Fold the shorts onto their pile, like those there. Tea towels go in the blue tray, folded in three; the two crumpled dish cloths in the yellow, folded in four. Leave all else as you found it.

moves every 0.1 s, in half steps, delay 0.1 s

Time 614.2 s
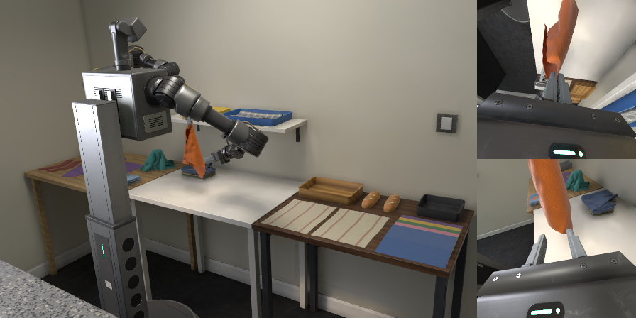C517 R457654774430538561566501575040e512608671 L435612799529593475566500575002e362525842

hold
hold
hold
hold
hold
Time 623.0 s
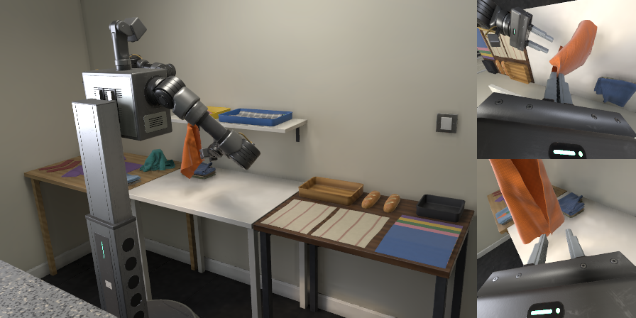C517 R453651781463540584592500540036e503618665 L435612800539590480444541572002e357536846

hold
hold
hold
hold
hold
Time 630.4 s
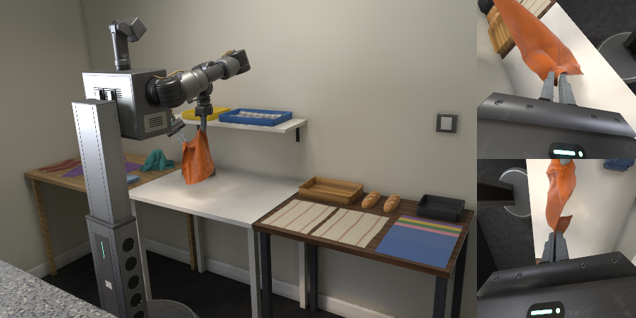C517 R453618781494600504531498595002e500533738 L425639802554574460416551481015e332568850

R501490497498470487500e465444511 L506506490486488503505
R498490496500468487500 L507506492486488503500
R499490498500468487500 L509506491487488500505
R499492498498470487500 L507506492487488500500
R501492497498470487500 L507506492487488502505
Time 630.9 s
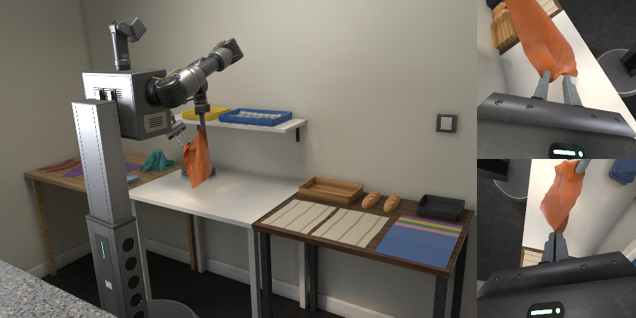C517 R453615781504600503505497600002e492522741 L427640800557570457418547467025e331572849

R499492498498470487500 L504506491487488502500
R500492500499470485500 L504506491487488500505
R500494500499470485500 L504506494487490500500
R502494499500470487500 L502506495487490500500
R502494499500468491500 L498506496487490502500
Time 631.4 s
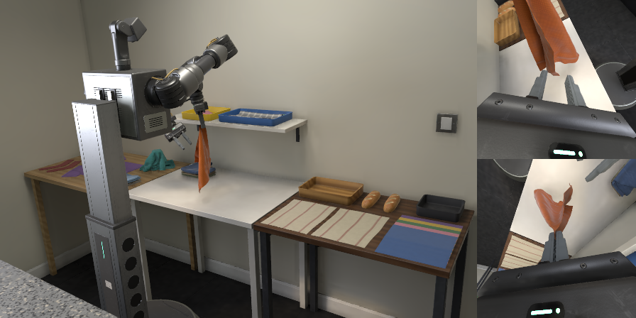C517 R452614780515599504479499598002e485518744 L428642798561565455421541454035e329576848

R503494501502470495500 L498506496487492502500
R500496500502480499500 L499504498
L499502498497498499500
R500500500500498500500
hold
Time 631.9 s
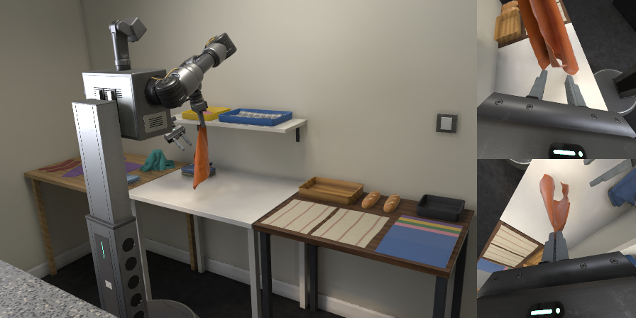C517 R453613781517598507463499593002e484516744 L428643797563563454424538448035e327579847

hold
R500498500502486499500e500490496 L496504500494498501500
R503496501504474498500 L493506499487494502500
R503494501504466498500 L491510500485492501500
R500494500504466498500 L489510501485492501500
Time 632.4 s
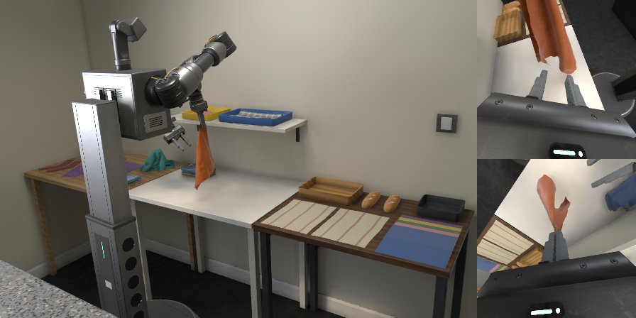C517 R453613781517598511452499588002e484514744 L427644798564560452425534444035e326580847

R498494501504466498500 L487510502485492501500
R501494502503466496500 L487508505485490501500
R501494502503466496500 L484510504486490503500
R500496500505466497500 L485508505487492502500
R500496500505466497500 L484508504487492500500
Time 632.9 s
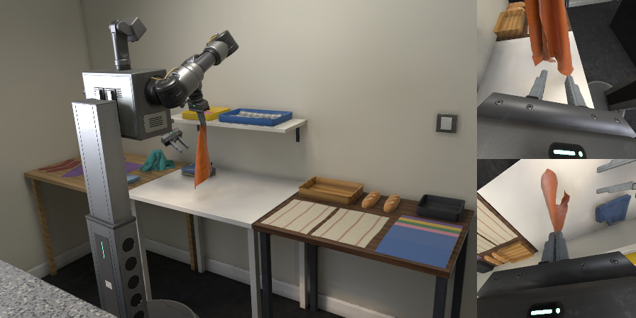C517 R453611781515597518429498571002e487513741 L423646798567555450429526434035e320583845

R502496499504466498500 L485508505487492500500
R502496499504466498500 L485510505485492501500
R503496501504466498500 L485510505487494502500
R501498502503466496500e513498487 L485508505487494502500
R500496500503466496500 L485508505489494501500
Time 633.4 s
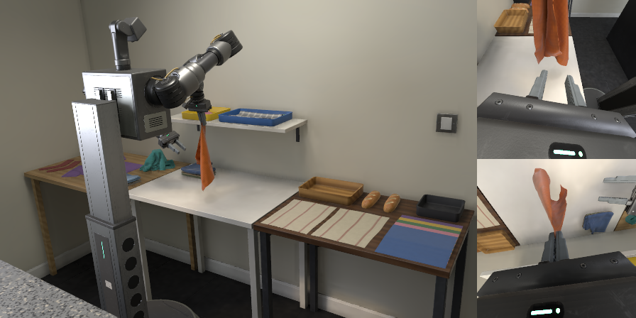C517 R453610781511596525412498547002e491513738 L420648800569550448433517428035e315586843

R500496500504466498500 L487508505489494501500
R500496500504468498500 L488508504489494501500
R502498499504468498500 L490506503491494500500
R502500499504466498500 L493506504493496499500
R500500500504466498500 L495504503494496501500
